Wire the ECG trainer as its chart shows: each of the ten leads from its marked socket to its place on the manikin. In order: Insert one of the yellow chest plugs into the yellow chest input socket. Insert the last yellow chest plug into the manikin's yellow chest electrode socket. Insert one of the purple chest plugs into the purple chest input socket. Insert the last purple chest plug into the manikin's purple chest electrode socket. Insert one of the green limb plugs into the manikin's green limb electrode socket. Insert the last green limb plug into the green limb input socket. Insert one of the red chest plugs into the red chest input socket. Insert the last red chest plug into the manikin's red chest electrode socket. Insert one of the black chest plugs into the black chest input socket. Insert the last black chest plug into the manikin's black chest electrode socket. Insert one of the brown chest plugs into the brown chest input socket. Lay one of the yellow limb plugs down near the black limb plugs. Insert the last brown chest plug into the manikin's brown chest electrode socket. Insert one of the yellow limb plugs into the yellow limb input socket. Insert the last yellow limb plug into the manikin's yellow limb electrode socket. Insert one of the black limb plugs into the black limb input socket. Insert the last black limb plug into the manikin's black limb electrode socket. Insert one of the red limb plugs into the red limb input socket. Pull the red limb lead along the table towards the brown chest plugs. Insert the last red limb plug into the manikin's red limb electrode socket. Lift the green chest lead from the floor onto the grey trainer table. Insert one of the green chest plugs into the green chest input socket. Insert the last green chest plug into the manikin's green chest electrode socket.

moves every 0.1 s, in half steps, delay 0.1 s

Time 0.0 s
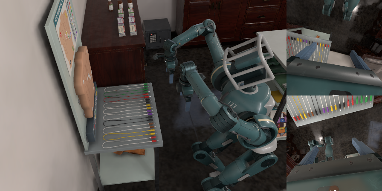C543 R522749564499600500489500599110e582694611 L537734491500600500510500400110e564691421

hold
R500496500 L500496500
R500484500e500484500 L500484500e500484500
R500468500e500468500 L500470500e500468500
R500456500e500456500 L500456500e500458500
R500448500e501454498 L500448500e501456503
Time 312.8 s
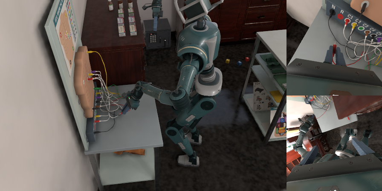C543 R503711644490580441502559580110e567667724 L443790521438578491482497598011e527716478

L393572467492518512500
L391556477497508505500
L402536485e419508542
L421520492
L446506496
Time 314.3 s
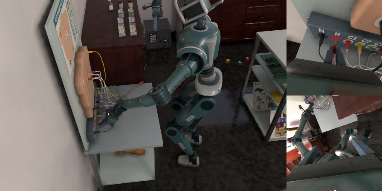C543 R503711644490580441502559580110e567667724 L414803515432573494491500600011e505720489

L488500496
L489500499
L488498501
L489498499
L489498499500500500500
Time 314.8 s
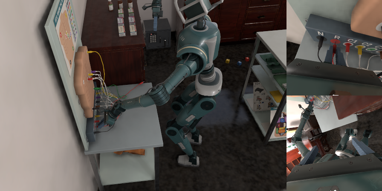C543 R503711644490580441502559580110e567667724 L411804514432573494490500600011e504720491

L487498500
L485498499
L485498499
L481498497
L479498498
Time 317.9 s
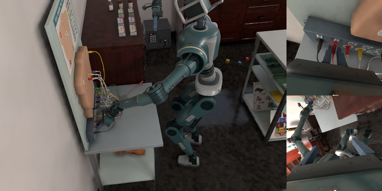C543 R503711644490580441502559580110e567667724 L409804514434575493490500600017e502719492

L498498499499500506500
L498498499499500506483
L500500500500500504500
hold
hold
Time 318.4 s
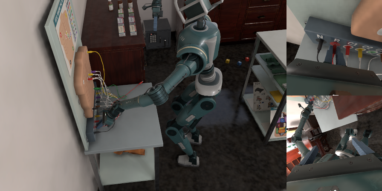C543 R503711644490580441502559580110e567667724 L409804514431572493490500600011e503720492

L497498501
L493498501
L487500498
L483500498
L479500498
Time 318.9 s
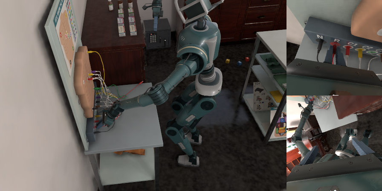C543 R504711644490580441502559580110e567667724 L409804514432573493490500600011e502720492

L475500496
L479500498
L498502499500500500500
hold
hold
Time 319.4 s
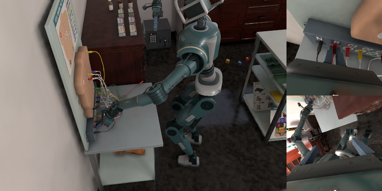C543 R503711644490580441502559580110e567667724 L408804514432573493490500600011e501720492

hold
L497502501
hold
L500502500
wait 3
L500502500500500500510
L500502500500500500508
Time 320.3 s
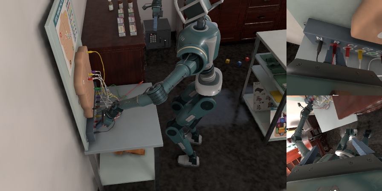C543 R503711644490580441502559580110e567667724 L408804514432573493490500600017e501720492

hold
hold
L502496501
L511484501
L526470502
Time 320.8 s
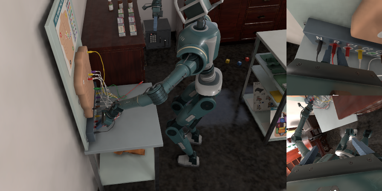C543 R503711644490580441502559580110e567667724 L409802514432573493490500600019e502720492

L552472503
L577482507501500498500
L604486511502500492500
L619484517502500487500
L630484527504500484500
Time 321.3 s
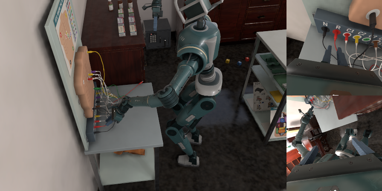C543 R503711644490580441502559580110e567667724 L434796517436577494490500600019e519717481

L629484533504500479500
L625486544505500471500
L619486557508496466500
L606488570517482461500
L591492578525462459500
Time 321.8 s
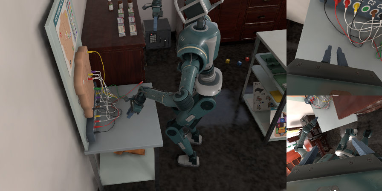C543 R503711644490580441502559580110e567667724 L463792529456590497484495599019e532716477

L571496582530442461500
L554496580529430463500
L540498578527420464500e421496528
L531500578522414464500e419492533
L523500574516412468500e420492540
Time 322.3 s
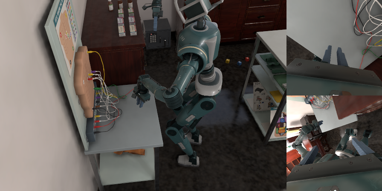C543 R503711644490580441502559580110e567667724 L477791551490599503421490560019e516715483

L520500572512412468500
L514502572506412470500
L510502570502414470500
L507504571500412469500
L504504573495412469540e440504557
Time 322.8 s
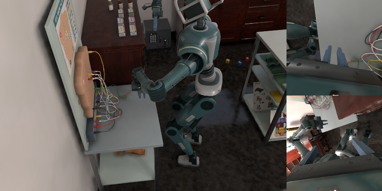C543 R503711644490580441502559580110e567667724 L480792568512599507401513492019e497716496

L501504574489410468540e441504565
L498504577486410466540e445504566
L494506575483412467533
L489506575478416467500
L487508576475418465500
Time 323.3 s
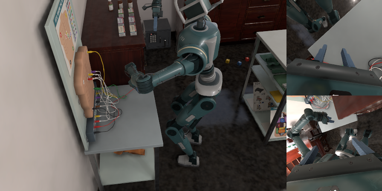C543 R503711644490580441502559580110e567667724 L479793590537592511451529418061e483718514

L481512578471418463500
L474518579467420463500e464522594
L468522578465428463500e470522601
L463528571471446463500
L455536563478462467500
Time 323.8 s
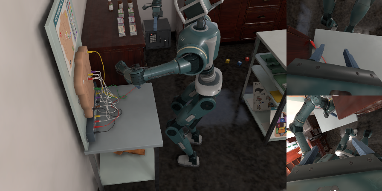C543 R503711644490580441502559580110e567667724 L473798608557581513512508401063e475725539

L452540548487476473500
L452544530495488482500
L454542513501498489500
L465532503
L477522497
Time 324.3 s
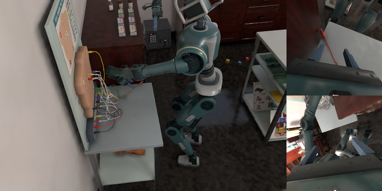C543 R503711644490580441502559580110e567667724 L461808616568571516523500403063e478738564

L487512496
hold
hold
hold
hold
L500502500500496500460
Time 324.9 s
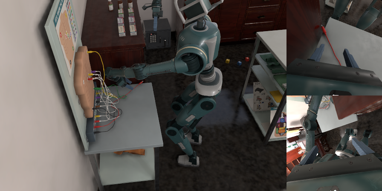C543 R503711644490580441502559580110e567667724 L460809615568572516523500403063e479739566

L504508502501474503500
L505514503501454503500
L506516501502456501500e494498419
L505516503501472498500
L506520505501486498500
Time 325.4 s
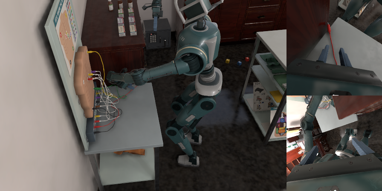C543 R503711643490580441502559580110e567667724 L461812616560573533548500412025e477739551

L507522504
L505520503
L502516501
L500510500
L500504500
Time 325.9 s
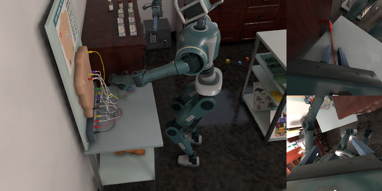C543 R503711644490580441502559580110e567667724 L462817617560572535550500414023e478742552

hold
hold
L500504500500500500478
hold
hold
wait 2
